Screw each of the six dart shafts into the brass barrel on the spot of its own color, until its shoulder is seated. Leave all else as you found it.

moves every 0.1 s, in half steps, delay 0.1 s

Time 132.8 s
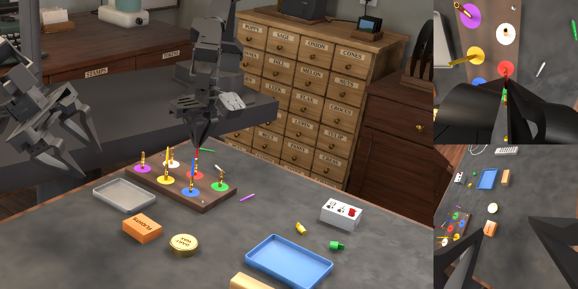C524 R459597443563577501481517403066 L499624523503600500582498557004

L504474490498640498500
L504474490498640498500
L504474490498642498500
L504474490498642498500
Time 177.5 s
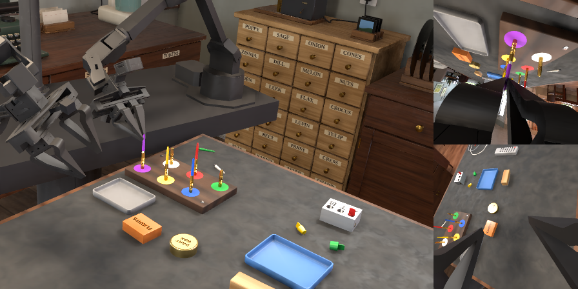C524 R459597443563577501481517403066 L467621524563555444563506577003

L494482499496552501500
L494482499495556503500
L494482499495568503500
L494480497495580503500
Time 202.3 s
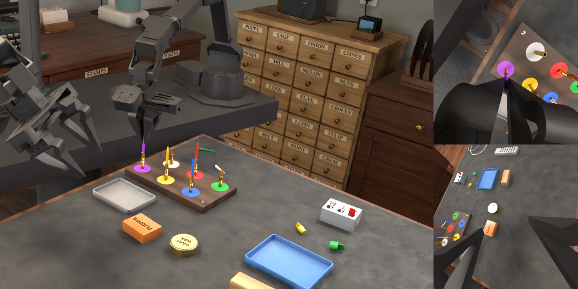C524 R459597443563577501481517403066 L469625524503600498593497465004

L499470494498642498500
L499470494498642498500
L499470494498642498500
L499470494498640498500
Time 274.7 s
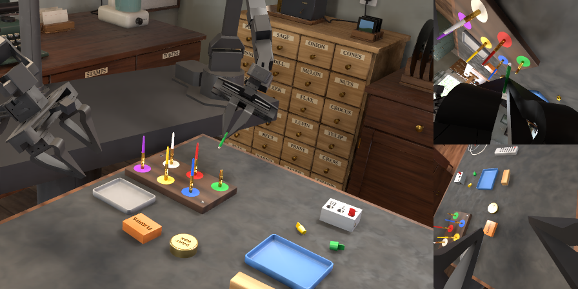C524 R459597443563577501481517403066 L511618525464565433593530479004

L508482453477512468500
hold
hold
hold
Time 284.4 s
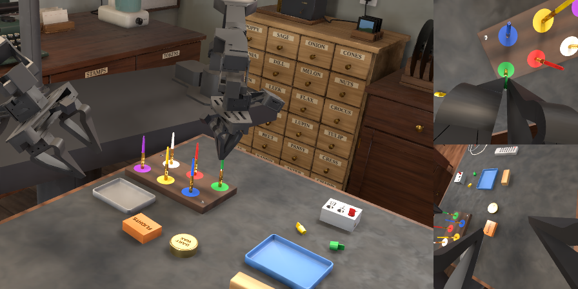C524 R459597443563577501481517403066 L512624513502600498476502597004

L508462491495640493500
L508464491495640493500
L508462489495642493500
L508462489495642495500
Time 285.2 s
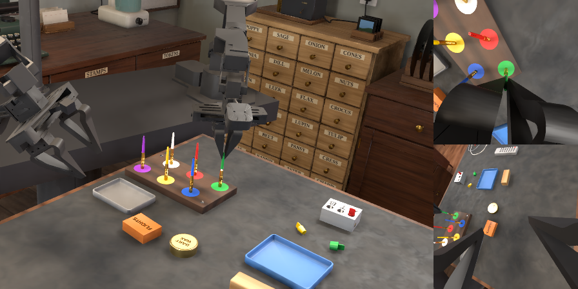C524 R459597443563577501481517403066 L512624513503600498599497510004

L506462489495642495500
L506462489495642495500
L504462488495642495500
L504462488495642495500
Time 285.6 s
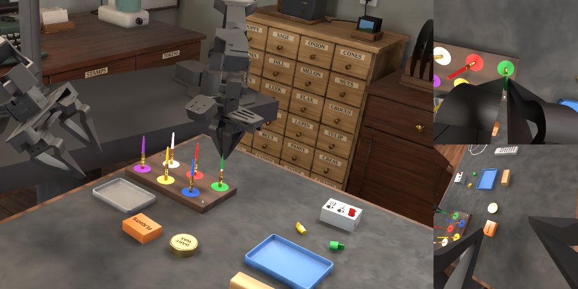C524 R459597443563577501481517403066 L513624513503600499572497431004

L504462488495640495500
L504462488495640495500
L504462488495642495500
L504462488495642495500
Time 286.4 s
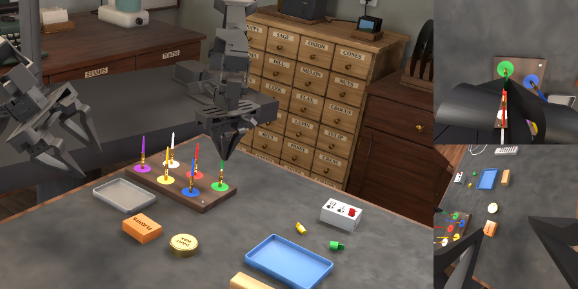C524 R459597443563577501481517403066 L513624513503600499422501438003

L502460488492594497500
L504460488490540498510
L504460488490468500500
L504462488488410502500
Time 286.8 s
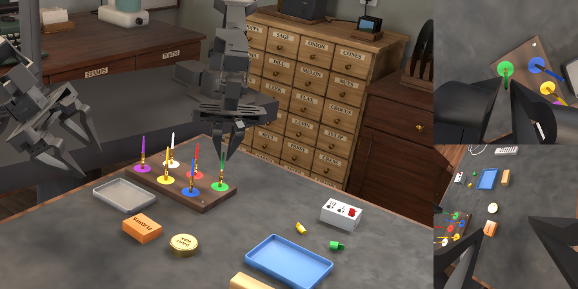C524 R459597443563577501481517403066 L513624513503600498402502483013

L502460488487372504500
L502462488487360504500
L502462488487360506500
L502464488487358506500
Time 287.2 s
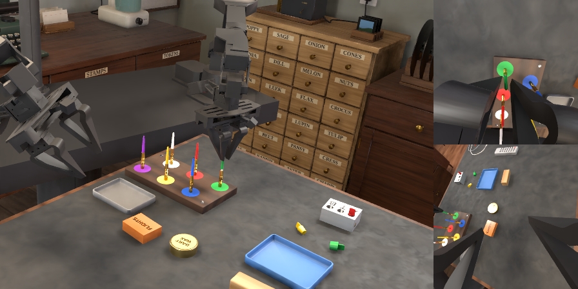C524 R459597443563577501481517403066 L513624513503600498438500421013

L502464490487358506500
L502464490487358506500
L502464490487358506500
L504462490487358506500
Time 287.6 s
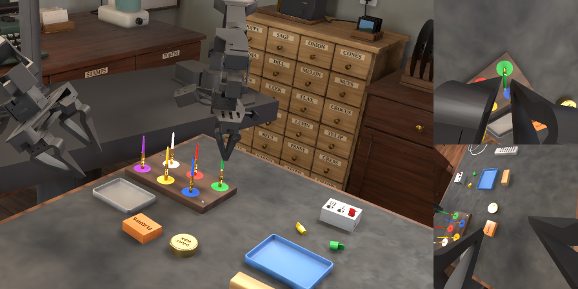C524 R459597443563577501481517403066 L513624512503600498518497402013

L503462492487358506500
L503462492487358506500
L503462492487358506500
L503462492487358506500
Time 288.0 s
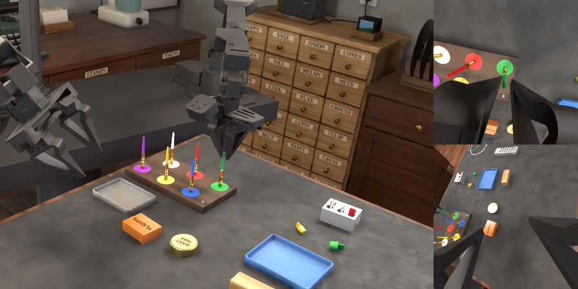C524 R459597443563577501481517403066 L513624512503600498586496449013

L503462492487358506500
L503464492487358506500
L501464492487358506500
L501464492487358506500
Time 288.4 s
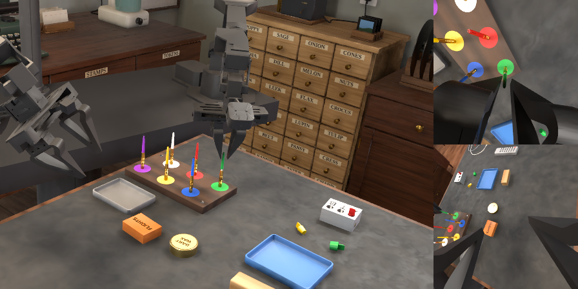C524 R459597443563577501481517403066 L513623512503600498595498531013

L501464492487358506500
L499464492487358506500
L499464492487358506500
L501464492489358506500
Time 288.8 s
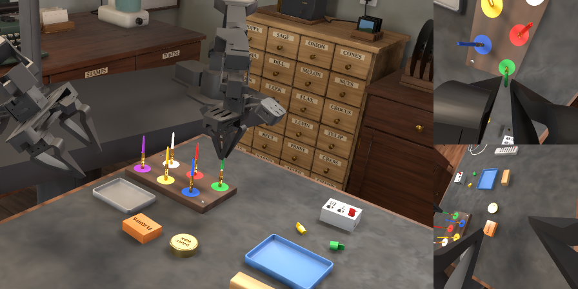C524 R459597443563577501481517403066 L513623512503600498539501592013

L501464492489358506500
L501464492489358506500
L501464492487358506500
L502464490487358506500
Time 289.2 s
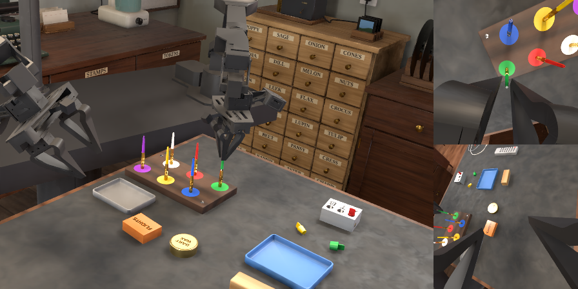C524 R459597443563577501481517403066 L513623513503600498456503590013

L502464490487358506500
L502464490487366506500
L502464490489404504500
hold
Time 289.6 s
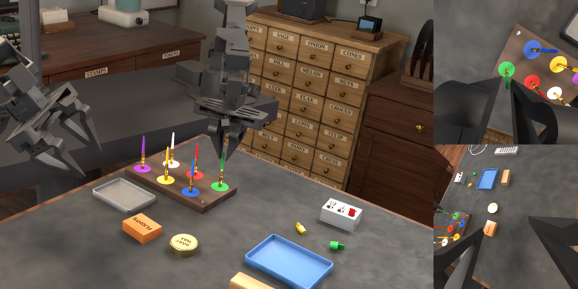C524 R459597443563577501481517403066 L513623512503600498404503529013

hold
hold
L499480494496498499500
L494492497498498500500
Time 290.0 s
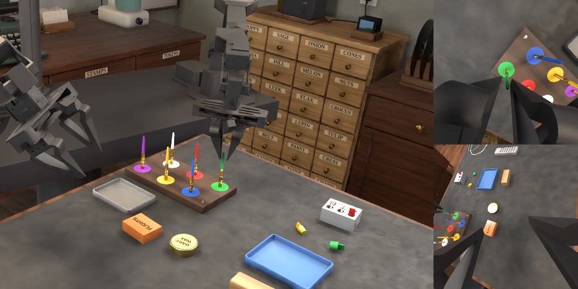C524 R459597443563577501481517403066 L513623512503600498401503517013

L494494497500498500500
L494494497500508500487
L495492495500548498500
L497488493500594498500
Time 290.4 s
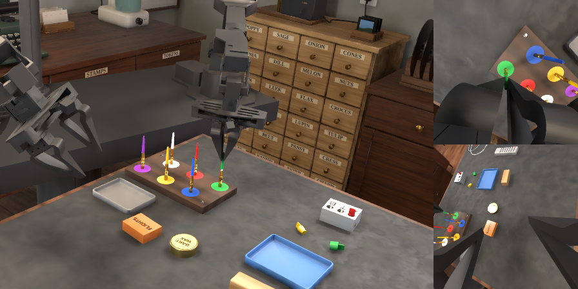C524 R459597443563577501481517403066 L513624513503600499402503518003

L499484494500628498500
L501478494498638498500
L501478494498640498500
L501476494498642498500
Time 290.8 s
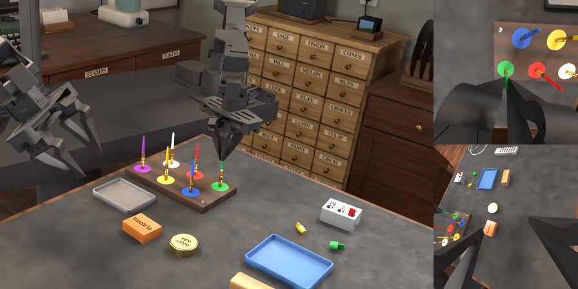C524 R459597443563577501481517403066 L513624513503600499439502579003

L501476494498642498500
L501476494498642498500
L501476494498640498500
L501476494498640498500
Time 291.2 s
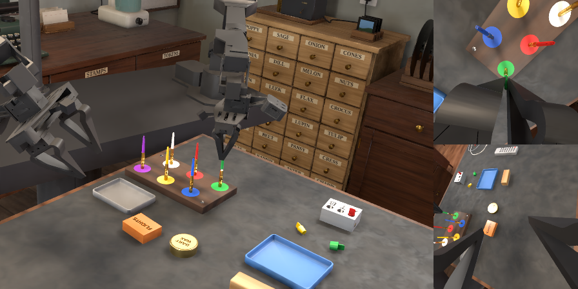C524 R459597443563577501481517403066 L513624513503600499520500598003

L499476496498640498500
L499476496498642498500
L499476496498642498500
L499476496498642498500
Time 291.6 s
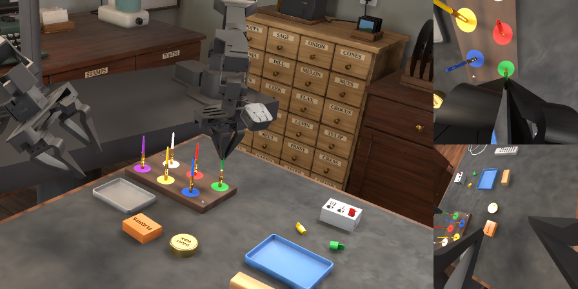C524 R459597443563577501481517403066 L513624513503600499587498549003

L499476496499642496500
L499476496499642496500
L499474496499642496500
L501474496498642498500
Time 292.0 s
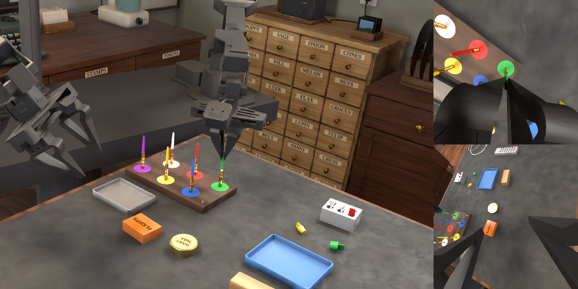C524 R459597443563577501481517403066 L512624513503600499594497467004

L501474496498642498500
L501474496498642498500
L501474494498640498500
L501474494498640498500
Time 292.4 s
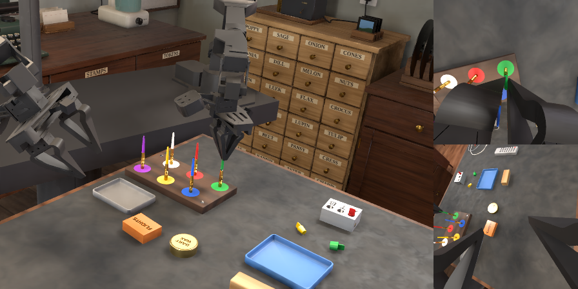C524 R459597443563577501481517403066 L512624513503600499537498407004

L501474496499640496500
L501474496499642496500
L501474494499642496500
L501476494498642498500
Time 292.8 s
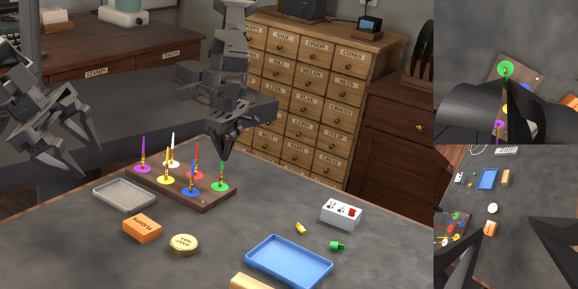C524 R459597443563577501481517403066 L512624513503600499455501411004

L501476494498642498500
L501476494498634498500
L501476494496594497500
L501476494496540499510
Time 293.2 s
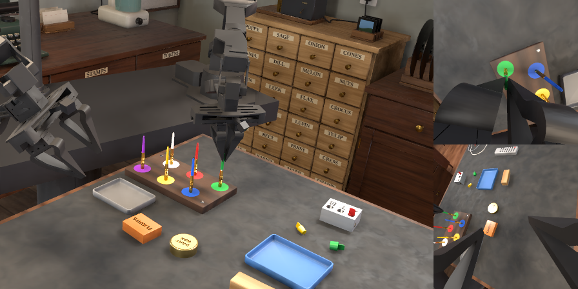C524 R459597443563578501481517403066 L512624513503600499404503473004

L501476494494468501500
L501474494491410503500
L501474494489374502500
L501474494489362502500
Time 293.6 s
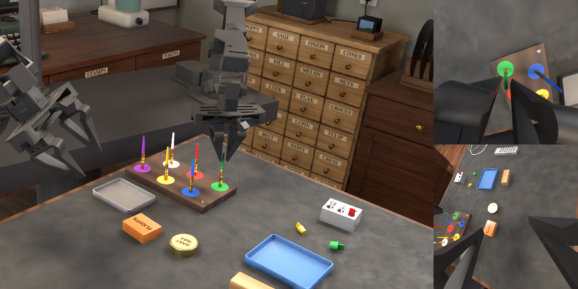C524 R459597443563577501481517403066 L512624513503600499411502454014

L501474494489358502500
L501474494489358502500
L501474494489358504500
L501474494489358504500
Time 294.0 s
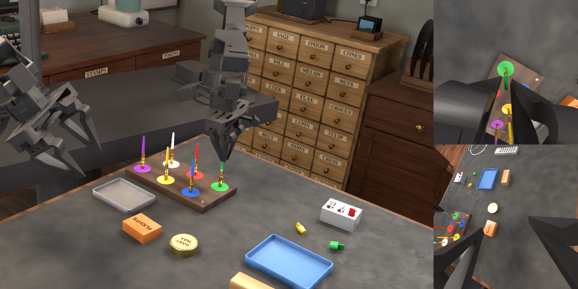C524 R459597443563577501481517403066 L513624513503600499476500403014

L499474494489358504500
L499474494489358502500
L501474494489358502500
L501474494489358502500
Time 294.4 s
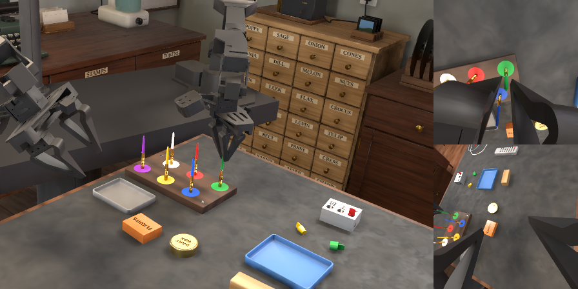C524 R459597443563577501481517403066 L512624513503600499558497418014

L501474494489360504500
L501474494489360504500
L501474494489358504500
L503474494489358504500
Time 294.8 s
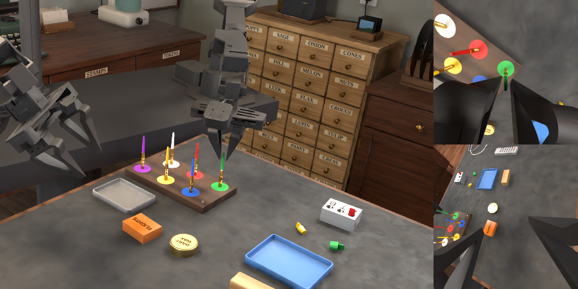C524 R459597443563577501481517403066 L512624513503600499599497489014

L503476494489358504500
L503476494489358502500
L501474494491356503500
L501474494491356503500
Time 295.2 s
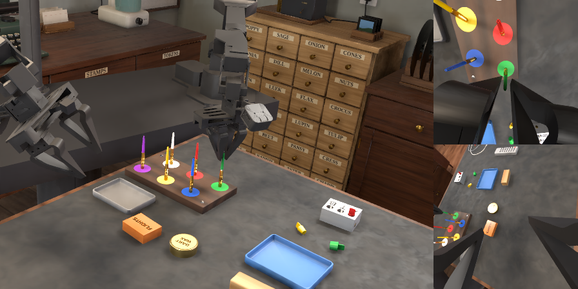C524 R459597443563577501481517403066 L513624513503600499574498568014

L501474492489358502500
L502476490489358502500
L502476490489358502500
L500476490489358502500
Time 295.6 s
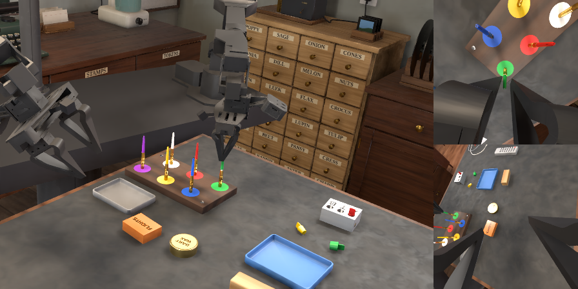C524 R459597443563578501481517403066 L513624513503600500497501600014

L501476492489360502500
L501476492489360502500
L501476492489358502500
L501476492489366502500
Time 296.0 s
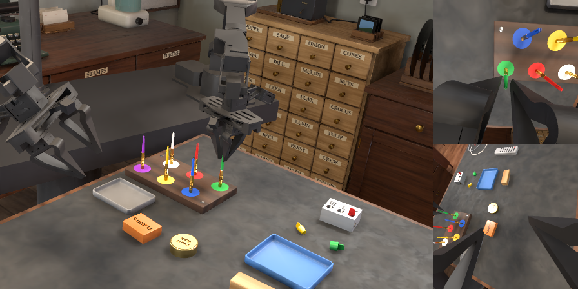C524 R459597443563577501481517403066 L513624513503600499423503563014

L501476492491406503500
L501476492492452501500
hold
hold
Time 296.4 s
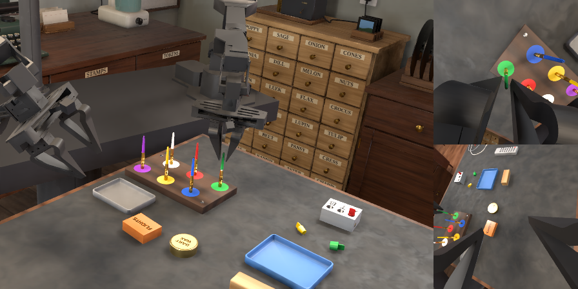C524 R459597443563577501481517403066 L513624513503600499401503517014

L501476492494546499486
L501476492496594499500
L501476492498632498500
L501476494498638498500
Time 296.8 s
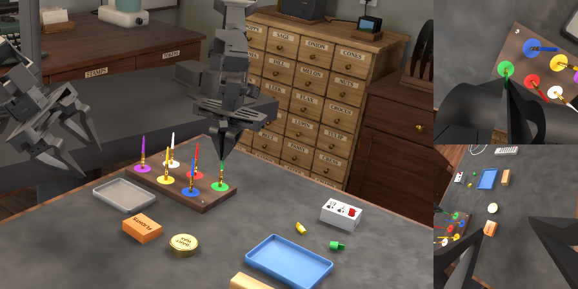C524 R459597443563578501481517403066 L513624513503600499412503548003

L501476494498640498500
L503476492498642498500
L503476494498642498500
L503476494498642498500
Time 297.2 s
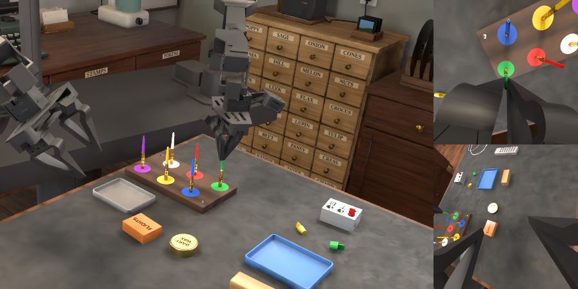C524 R459597443563578501481517403066 L513624513503600499478501597003

L501476494498640498500
L501476494498640498500
L501476494498640498500
L501476494498642498500
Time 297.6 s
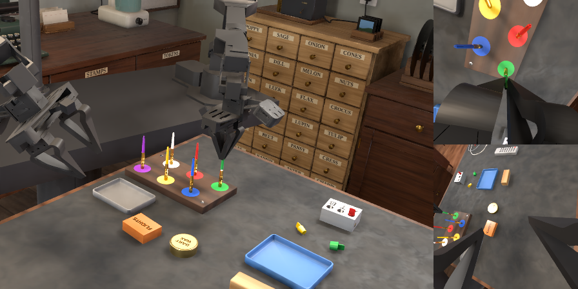C524 R459597443563577501481517403066 L513624513503600499558499581003

L501476494499642496500
L501476494499642496500
L501476494499642496500
L501476494498642498500
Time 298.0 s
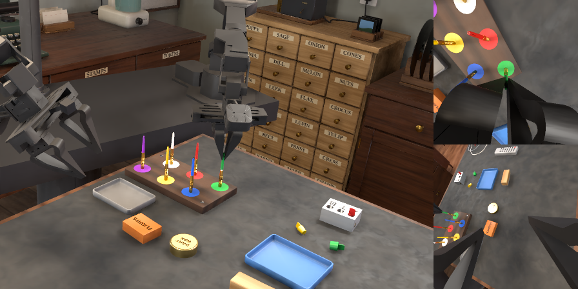C524 R459597443563577501481517403066 L513624513503600499600497509003

L501476496498642498500
L501476496498642498500
L501476496498642498500
L501476494498642498500
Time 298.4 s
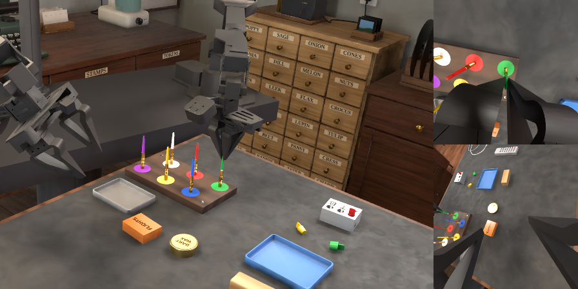C524 R459597443563578501481517403066 L512624513503600499572497430003

L501476494499640496500
L501476494499640496500
L501476494499640496500
L501476494498642498500
